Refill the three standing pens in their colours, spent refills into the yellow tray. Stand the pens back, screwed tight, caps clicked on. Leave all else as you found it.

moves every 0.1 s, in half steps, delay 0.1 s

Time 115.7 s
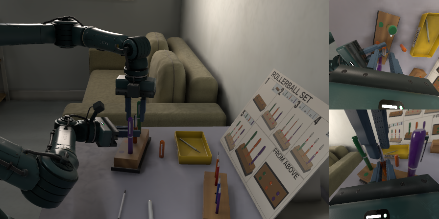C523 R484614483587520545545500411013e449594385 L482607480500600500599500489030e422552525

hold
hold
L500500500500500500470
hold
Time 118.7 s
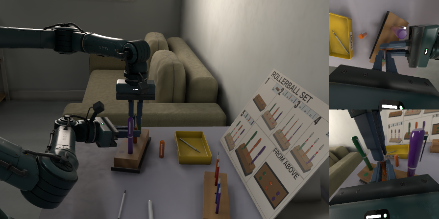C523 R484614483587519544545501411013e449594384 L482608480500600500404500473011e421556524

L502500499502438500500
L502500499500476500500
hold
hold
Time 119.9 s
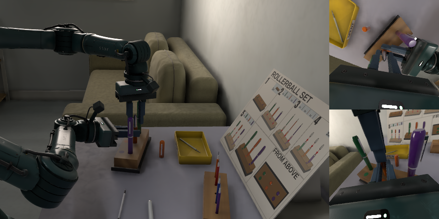C523 R484614483587519544545500411013e449594385 L482608480500600500403500478023e422556524

L500500500500614502500
L500500500500616502500
L500500500500616500500
L500500500498614500500
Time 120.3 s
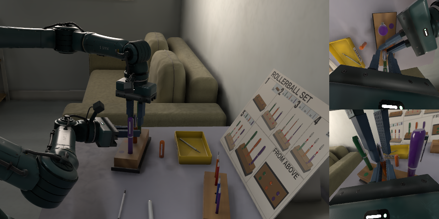C523 R484614483587519545545500411013e449594385 L482608480500600501418499557023e422555524

L500500500498614500500
L500500500500614500500
L500500500500616500500
L500500498500616500500
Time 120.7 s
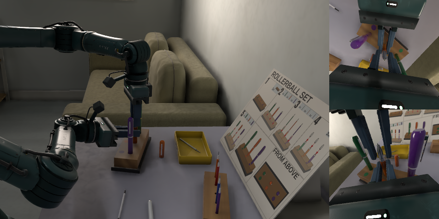C523 R484614483587519545545500411013e449594385 L482608480500600500487500599023e422554524

L500500500500616500500
L500498500500616500500
L500500500500614502500
L500500500500614502500
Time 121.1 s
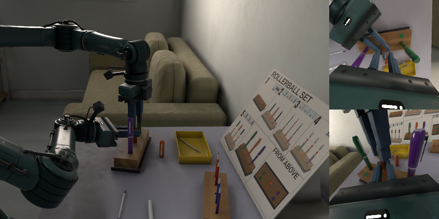C523 R484614483587519545545500411013e449594385 L482608480500600500565500576023e422554524

L500500500500616500500
L500500500498616500500
L500500500500614500500
L500500500500614500500
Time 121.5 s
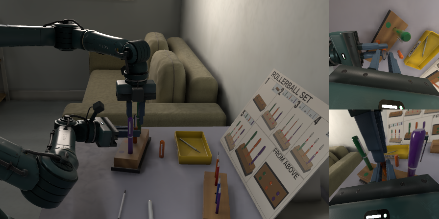C523 R484614483587519545545500411013e449594385 L482608480500600500600500503023e422553525

L500500500500616500500
L500500500500616502500
L500500500500616502500
L500500498500614500500
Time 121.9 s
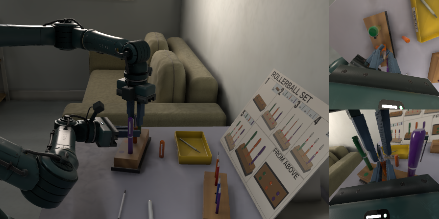C523 R484614483587519545545500411013e449594385 L482608480500600500569501427023e422552524

L500500500500614500500
L500500500500616500500
L500500500500608502500
L500500500500568502500
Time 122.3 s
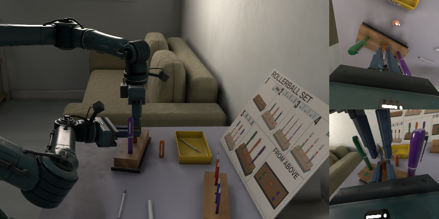C523 R484614483587519545545500411013e449594385 L482608480500600500494500400023e422552524

L500500500500526500500
hold
L500500500500500500500
hold
L500500500500500500477
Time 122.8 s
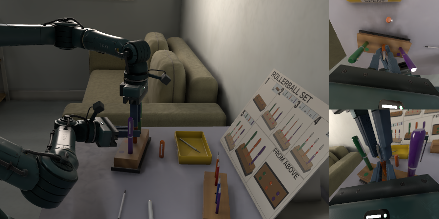C523 R484614483587519545545500411013e449594385 L482608480500600500482500402023e422552524

hold
hold
hold
hold
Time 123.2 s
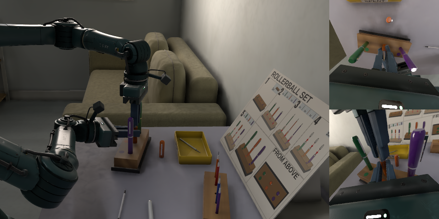C523 R484614483587519545545500411013e449594385 L482608480500600500482500402011e422552525

hold
L500500498500474500500
L500500498500430500500
L500500498500398500500
L500500498500388500500
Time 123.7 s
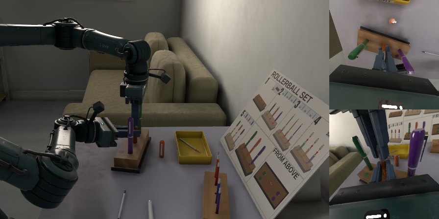C523 R484614483587519545545501411013e449594384 L482608480500600500515501401011e422552524

L500500498500386498500e497496503
Re503494503 L500500498500386498500
L500500498500386500500
L500500498500384500500
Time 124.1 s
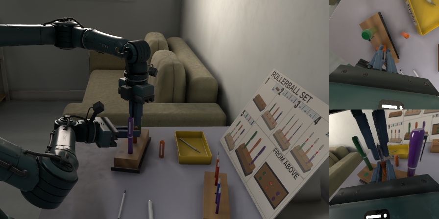C523 R484614483587519545545501411013e450593385 L482608480500600500583501444011e422552525

L500500498500384498500
L500500498500384498500
L500500498500386500500
L500500498500386500500
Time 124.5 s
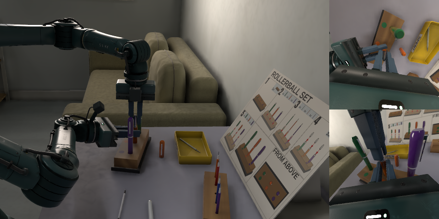C523 R484614483587519544545501411013e450593385 L482608480500600500597500525011e422552525

L503500497502384499500
L502500499502384499500
L502500499500386498500
L502500499500386498500
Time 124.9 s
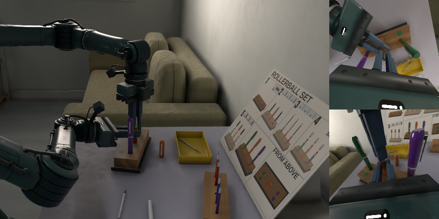C523 R484614483587520544545501411013e450593385 L482608480499600500547500588011e422553525

L502500499500384498500
L502500499500384498500
L502500499500384498500
L504500501502386499500
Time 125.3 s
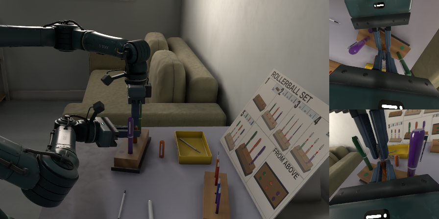C523 R484614483587520544545501411013e450593385 L482608480500600500465500594011e421554525

L504500501502386500500
L502500500502384499500
L502500500502384499500
L502500500500384498500
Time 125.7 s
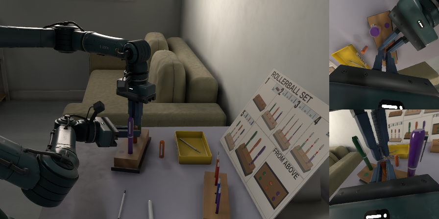C523 R484614483587520544545500411013e450593385 L482608480500600500407500537011e422555524

L502500500500384500500
L502500500500386500500
L502500500502410500500
L500500500502454500500
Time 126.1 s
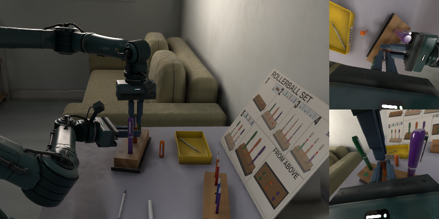C523 R484614483587520544545500411013e450593385 L482608480500600500409500458011e422557524

Le500490502
hold
hold
hold
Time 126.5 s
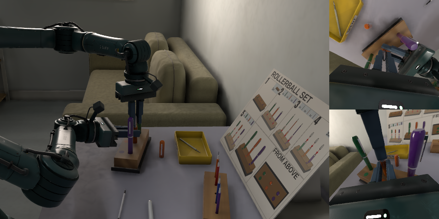C523 R484614483587519544545500411013e450593385 L482608480500600500415500448011e422555524

L500500500500500500512
hold
hold
hold
